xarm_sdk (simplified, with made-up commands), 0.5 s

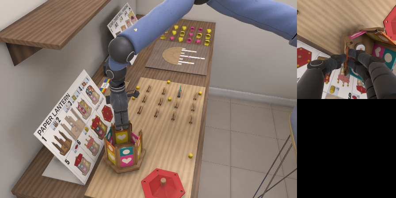R 850 33 946, -3 6 -100, -49 87 7, 0, tips 0 -10 176, 15 10 178, -15 9 178. Base. Camera 550 764 1742, 18 -75 -64, -97 -25 1
arm.set_servo_cartesian([850.4, 32.8, 946.2, 176.1, 0.4, -150.6])
arm.set_gripper_position(0)
arm.move_thumb(0.0, -10.4, 176.4)
arm.move_index(15.2, 10.1, 178.1)
arm.move_middle(-15.2, 9.3, 178.3)
base.move(0.0, 0.0, 0.0)

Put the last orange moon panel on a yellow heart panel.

arm.set_servo_cartesian([850.4, 32.9, 945.3, 176.2, 0.5, -150.6])
arm.set_gripper_position(51)
arm.move_thumb(0.0, -17.0, 176.8)
arm.move_index(15.2, 16.5, 178.4)
arm.move_middle(-15.2, 15.8, 178.5)
base.move(0.0, 0.1, 0.0)
